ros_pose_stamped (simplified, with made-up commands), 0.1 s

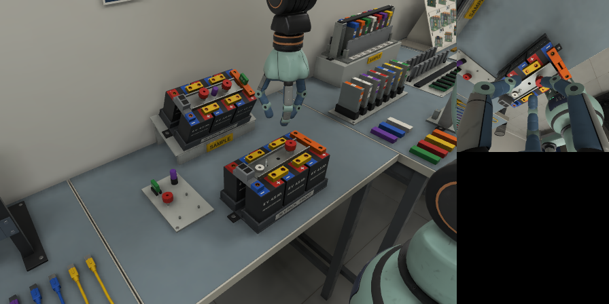R 375 -67 194, -8 6 -100, -95 -32 6, 36, tips 0 -30 147, 21 12 147, -21 12 147. Base. Camera -11 444 584, 59 -52 -62, -67 -74 -1
pose: {position: {x: 0.3753, y: -0.0673, z: 0.1944}, orientation: {x: 0.810, y: -0.584, z: -0.050, w: 0.000}}
gripper: {position: 0.0360}
thumb: {thumb_x: 0.0000, thumb_y: -0.0303, thumb_z: 0.1472}
index: {index_x: 0.0207, index_y: 0.0120, index_z: 0.1470}
middle: {middle_x: -0.0206, middle_y: 0.0119, middle_z: 0.1469}
base: {forward: 0.0000, left: 0.0000, turn_left: 0.000}

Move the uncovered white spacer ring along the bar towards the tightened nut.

pose: {position: {x: 0.3693, y: -0.0517, z: 0.1896}, orientation: {x: 0.812, y: -0.580, z: -0.063, w: -0.002}}
gripper: {position: 0.0209}
thumb: {thumb_x: 0.0000, thumb_y: -0.0227, thumb_z: 0.1442}
index: {index_x: 0.0091, index_y: 0.0055, index_z: 0.1420}
middle: {middle_x: -0.0092, middle_y: 0.0054, middle_z: 0.1419}
